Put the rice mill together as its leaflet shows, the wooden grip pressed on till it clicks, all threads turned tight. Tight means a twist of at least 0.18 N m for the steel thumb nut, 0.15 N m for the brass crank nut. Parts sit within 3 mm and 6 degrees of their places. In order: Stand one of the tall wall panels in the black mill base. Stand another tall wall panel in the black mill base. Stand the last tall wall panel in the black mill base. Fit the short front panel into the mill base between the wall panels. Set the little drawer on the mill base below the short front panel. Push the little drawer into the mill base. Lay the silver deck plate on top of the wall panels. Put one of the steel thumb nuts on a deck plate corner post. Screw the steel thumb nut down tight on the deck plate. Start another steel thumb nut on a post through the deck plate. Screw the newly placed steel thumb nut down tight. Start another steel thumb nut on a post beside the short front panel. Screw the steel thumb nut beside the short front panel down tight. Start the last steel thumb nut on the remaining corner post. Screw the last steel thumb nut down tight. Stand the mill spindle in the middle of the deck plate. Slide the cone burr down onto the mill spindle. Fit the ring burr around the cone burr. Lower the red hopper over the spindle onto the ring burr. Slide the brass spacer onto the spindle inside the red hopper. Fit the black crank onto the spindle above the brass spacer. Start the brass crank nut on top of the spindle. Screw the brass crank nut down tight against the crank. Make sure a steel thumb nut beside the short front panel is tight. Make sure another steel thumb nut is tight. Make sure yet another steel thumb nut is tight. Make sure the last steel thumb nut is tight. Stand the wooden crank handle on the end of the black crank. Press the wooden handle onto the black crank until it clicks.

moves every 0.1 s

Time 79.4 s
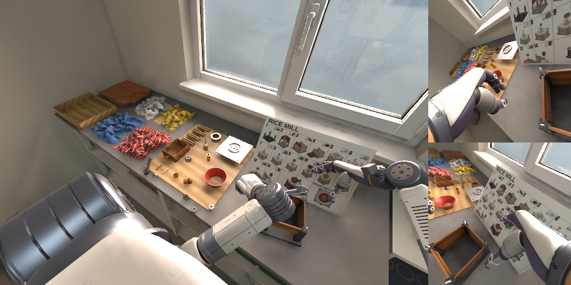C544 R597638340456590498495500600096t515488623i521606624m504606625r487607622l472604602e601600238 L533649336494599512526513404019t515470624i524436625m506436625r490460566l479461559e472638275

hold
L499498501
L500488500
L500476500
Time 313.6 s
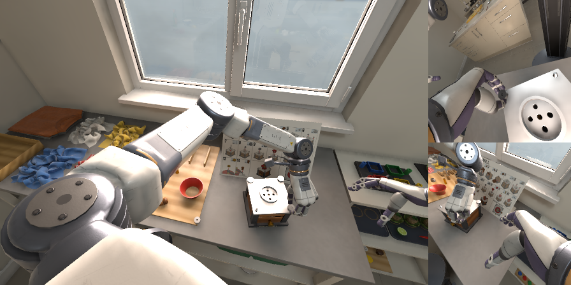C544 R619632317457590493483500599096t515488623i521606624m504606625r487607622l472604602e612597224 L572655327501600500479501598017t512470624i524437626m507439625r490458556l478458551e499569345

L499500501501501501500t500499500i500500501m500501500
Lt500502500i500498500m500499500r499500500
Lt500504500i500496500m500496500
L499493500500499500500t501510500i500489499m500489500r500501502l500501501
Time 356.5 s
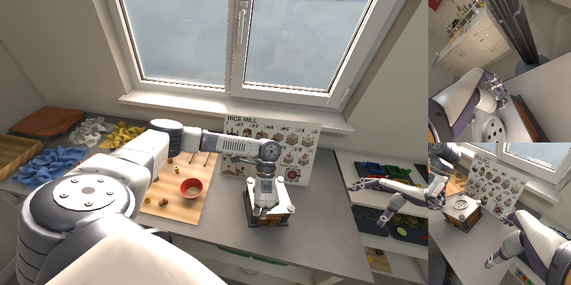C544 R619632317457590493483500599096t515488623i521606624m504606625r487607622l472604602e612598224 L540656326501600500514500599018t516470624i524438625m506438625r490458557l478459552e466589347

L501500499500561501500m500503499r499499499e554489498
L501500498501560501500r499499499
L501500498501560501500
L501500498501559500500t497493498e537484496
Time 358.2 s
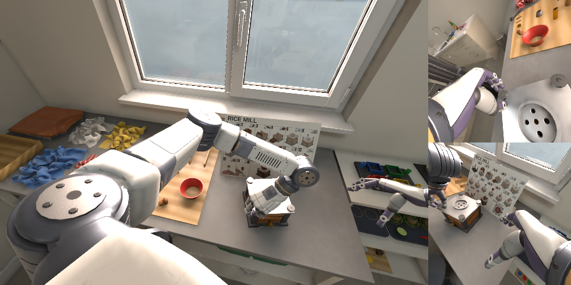C544 R619633317457590493483500599096t515488623i521606624m504606625r487607622l472604602e612598224 L540655326500600500592500538030t514476624i524430626m507430625r490458559l478459554e491580345

L499500501500446500500r500503504l501502503e469508507
L498500501499444500500i500501500r500502504l501501503
L499500501500445500500l501501503
L499500500500444500500r500500502e454503506
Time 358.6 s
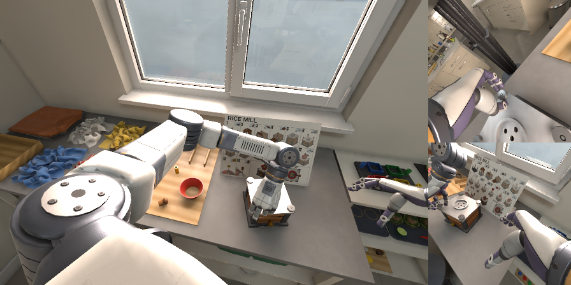C544 R619632317457590493483500599096t515488623i521606624m504606625r487607622l472604602e612598224 L540655326500600500544500590030t515476624i524431626m507430625r490460564l479461558e478583348

L499500499500445500500r500500502l500500502
L499500500499455499500
L499500499499475499500
hold
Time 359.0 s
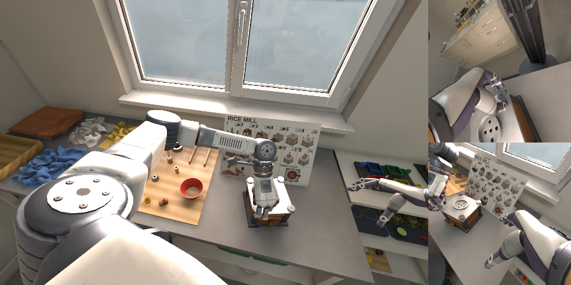C544 R619633317457590493483500599096t515488623i521606624m504606625r487607622l472604602e612598224 L540656326500600500489500599030t515476624i524431626m507430625r490460566l478461559e464584349

hold
hold
hold
hold
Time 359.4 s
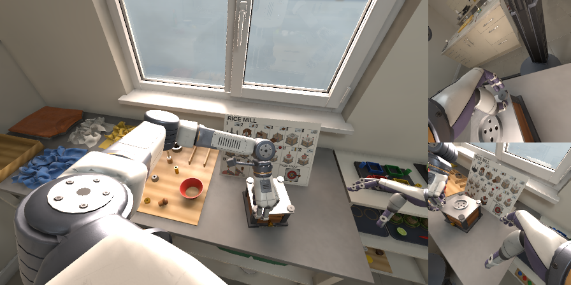C544 R618633317457590493483500599096t515488623i521606624m504606625r487607622l472604602e611598224 L540656326500600500487500599030t515476624i524431626m507430625r490460566l478461559e463584349

L499501501
L499501501
hold
hold
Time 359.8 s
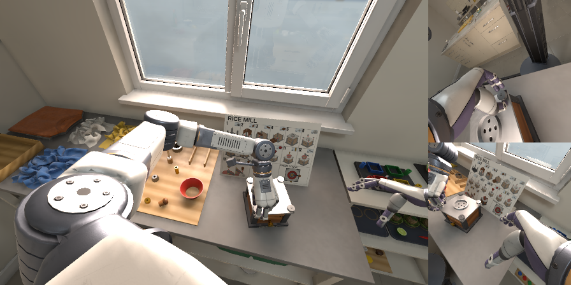C544 R619633317457590493483500599096t515488623i521606624m504606625r487607622l472604602e612598224 L540656326500600500487500599030t515476624i524431626m507430625r490460566l478461559e463584349

hold
hold
Lt500495500i500506500m500505500
L500500500500501500500
L500500500500502500500t500495500i500506500m500505500
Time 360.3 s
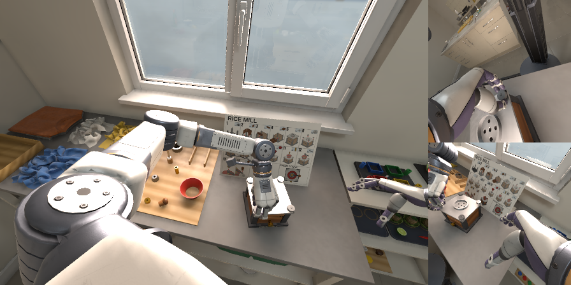C544 R619633317457590493483500599096t515488623i521606624m504606625r487607622l472604602e612598224 L540656326500600500487500599021t515472624i524436626m507434626r490460566l478461559e463584349

L500500500500503500500t500496500i500504500m500505500
Lt500499500i500502500m500501500
L500500501500504500500t501484495i498509497m499508496r500499499l500500499
L500501501501515500500t503469487i497516494m499515493r500500497l501500497e515497501
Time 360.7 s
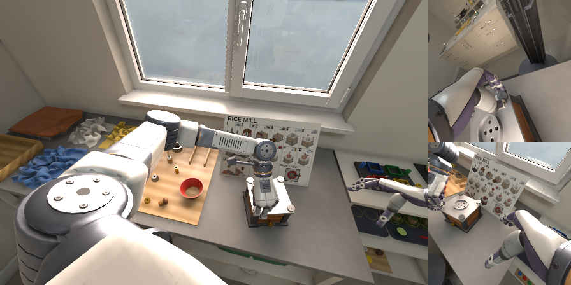C544 R619633317457590493483500599096t515488623i521606624m504606625r487607622l472604602e612598224 L539656326500600500492500600017t515469624i524439625m506436625r490460565l478461559e464584349

L500500501501527500500t504466485i497517493m499517492
L501500500500534500500i497517493m499517492r500500497l501499497
L501500500500534501500t502469486r500500497l501499498
L501500500500523501500t500471488i498516494m500515494l501500498
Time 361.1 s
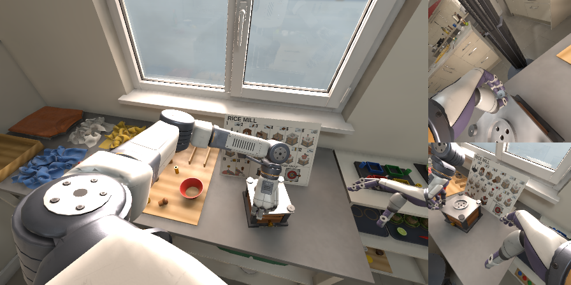C544 R619633317457590493483500599096t515488623i521606624m504606625r487607622l472604602e611598224 L539656326500600500534500594015t519468624i522438625m505438625r490460561l479460555e474583348

Lt498474489i499516494m501512495r500500497l500500498
Lt496476491i499515495m501510496l500500498
Lt495479492i498512496m500509496r500499497l500500498
Lt494481493i498511496m500508496l500499498
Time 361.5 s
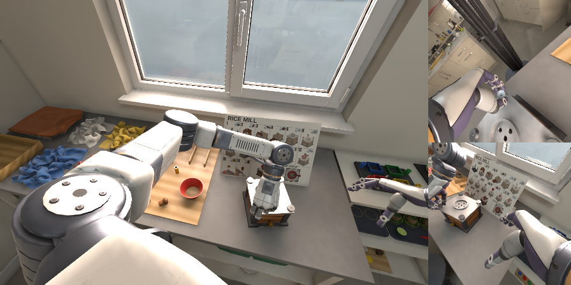C544 R619632317457590493483500599096t515488623i521606624m504606625r487607622l472604602e612598224 L540656326500600500538500593015t519468624i524439626m506438625r490460559l479460553e477583348

L499500501500507499500t494485495i498509497m500507497
L499500500500519499500t494486495r500499499
L500500500500523500500t495485495l500499499e518495498
L501500500500515501500t495482494i498510497m500509497r499499499
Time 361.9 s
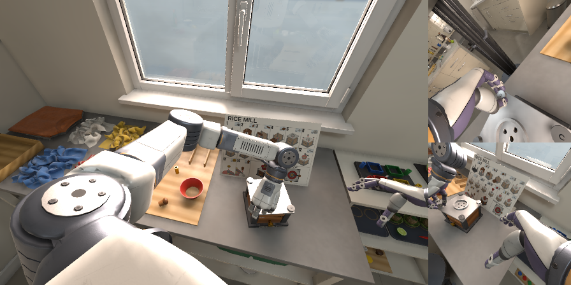C544 R619632317457590493483500599096t515488623i521606624m504606625r487607622l472604602e612598224 L539656326500600500556500583016t518469624i524439625m506437625r490459557l478459551e480583348

Lt495478492i498512496m500510496r499499499
L500500500500501500500t495476491i498513495m500511495r500499499
Lt495477491r500498499
L500500500500503500500t495478492i498511496
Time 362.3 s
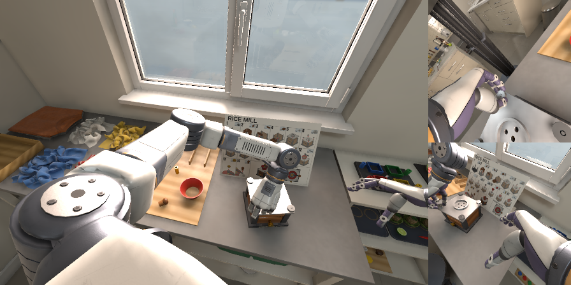C544 R619633317457590493483500599096t515488623i521606624m504606625r487607622l472604602e612598224 L540656326500600500557500582015t518469624i525440625m506437625r490457556l478458551e482582347

L501500500500513500500
L501500500500523500500
L501500500500520500500
Lt493479492i497509497
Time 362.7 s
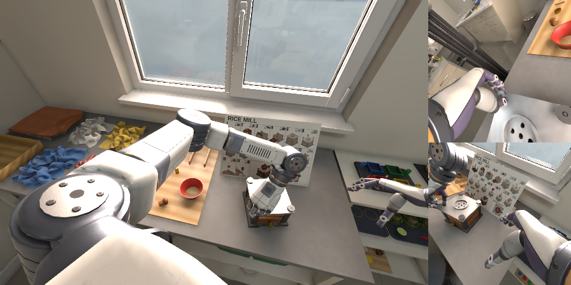C544 R619633317457590493483500599096t515488623i521606624m504606625r487607622l472604602e612598224 L539656326500600500574500568014t519468624i525441625m506437625r490457556l478458551e485582347

hold
Lt491480492m500510496
L501500499500501500500
L501500499500508500500
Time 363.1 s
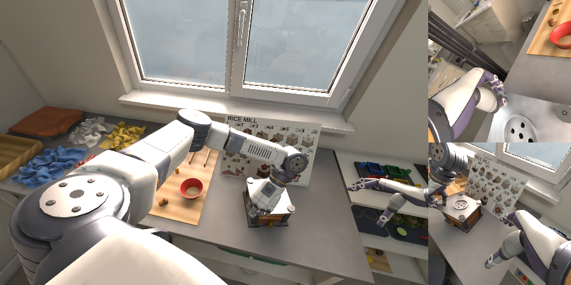C544 R619633317457590493483500599096t515488623i521606624m504606625r487607622l472604602e612598224 L540656326500600500574500567015t518468624i524440625m506436625r490457556l478458551e486582346

L501500499500520500500
L501500499500523500500
L501500499500516500500t490480492i499509497m500511495
hold
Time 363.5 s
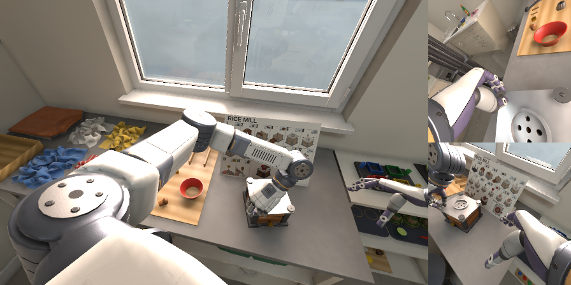C544 R619633317457590493483500599096t515488623i521606624m504606625r487607622l472604602e612598224 L540656326500600500587500550014t519468624i524440625m506437625r490457556l478458551e489581346

hold
hold
L501500499500514500500
L501500499500524500500i498507497m500511496e512493498
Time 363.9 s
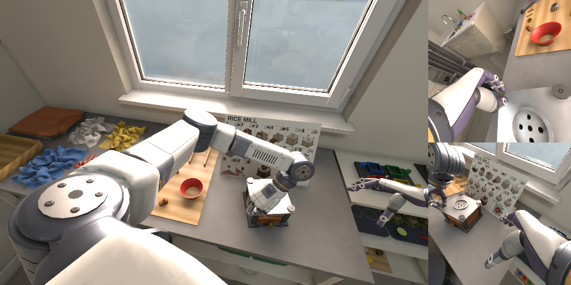C544 R619633317457590493483500599096t515488623i521606624m504606625r487607622l472604602e612598224 L540656326500600500591500541014t519468624i524442625m506436625r490457556l478458551e490581345

L501499498501522500500
Li499504498m500513495
hold
hold
Lt494486495i499504499m499510496
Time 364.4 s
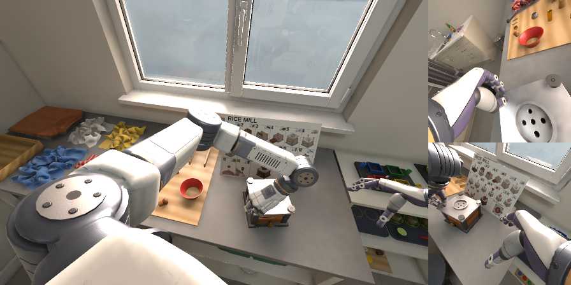C544 R619633317457590492483500599096t515488623i521606624m504606625r487607622l472604602e612598223 L540656327500600501596500528012t518467623i524443624m507436625r490457556l478458551e492579345

Lt497495499i500501500m499503499
Lt500501500i500499500m500499500
Lt499503500i500497500m500497500
L501500497t498505500i500495500m500495500
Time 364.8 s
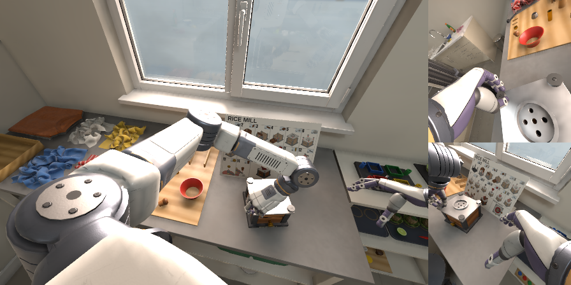C544 R619633317457590493483500599096t515488623i521606624m504606625r487607622l472604602e612598224 L540656326500600500596500528018t521470624i524440624m507434625r490457556l478458551e492579345

Lt495509500i500489500m500492500r500502504l500501504
Lt495509500i500488501m500496500l500501503
L500500500t497505500i500491501r500502507l501502506
Li500498501r500501504l500501503
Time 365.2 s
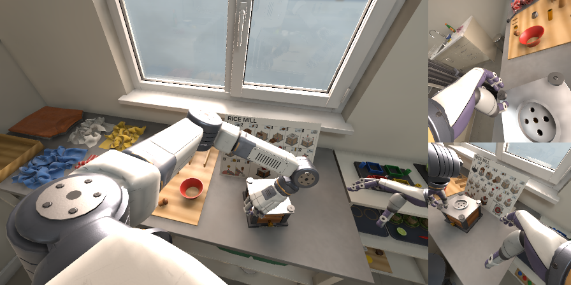C544 R619633317457590493483500599096t515488623i521606624m504606625r487607622l472604602e612598224 L540656326500600500596500527035t515478624i524427625m507428625r490459562l478460556e492580345

Lr500500504l500500503
Lr500500502l500500502
Lr500500502
Lr500500502
Ll501500501
Lt500497500i500503499m499502499r500501501
L500500501500499500500t500488498i499507498m499506498r500500499l501500499
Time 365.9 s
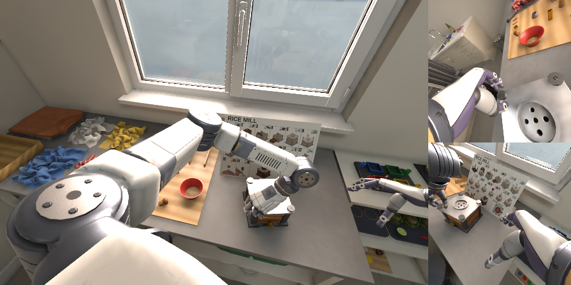C544 R619633317457590493483500599096t515488623i521606624m504606625r487607622l472604602e612598224 L540656326500600500596500527034t515478624i524429626m507429625r490459566l479461559e492580345

L500500500500488500500t500496500i499503500m500503500r500501500l500501500
L500500500500469500500t501488497i499506499m500506498r500500498l500500499
L500501500499454500500t500505501i500497501m500498501r500500501l500500501
L499501501499447500500m500497501e470507507
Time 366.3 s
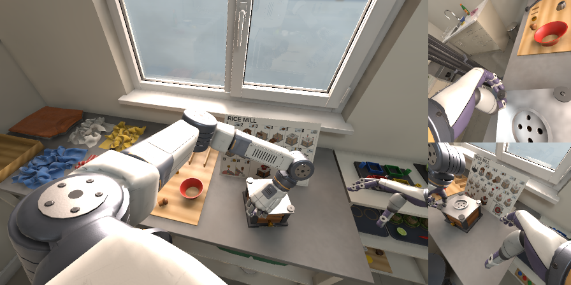C544 R619633317457590493483500599096t515488623i521606624m504606625r487607622l472604602e611598224 L540656326500600500582500557021t515470623i523434625m506434624r490460565l479461558e488582346

L498500501500446500500t500507502i501495501
L498499500500446500500t500503501i501498501
L499500499500447499500i500499500
L500500499500447499500t500499500i500501500e452502504
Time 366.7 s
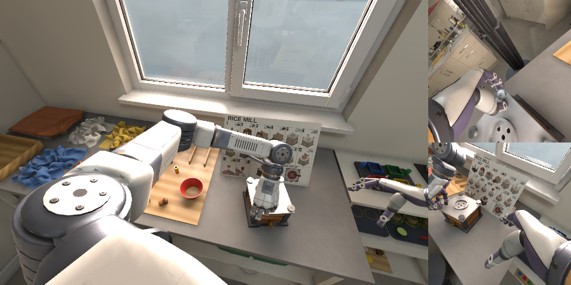C544 R619632317457590493483500599096t515488623i521606624m504606625r487607622l472604602e612598224 L540656326500600500525500597031t515477625i524430626m506431625r490460566l479461559e474584348

L500500500500457499500
L500499500499475500500
hold
hold
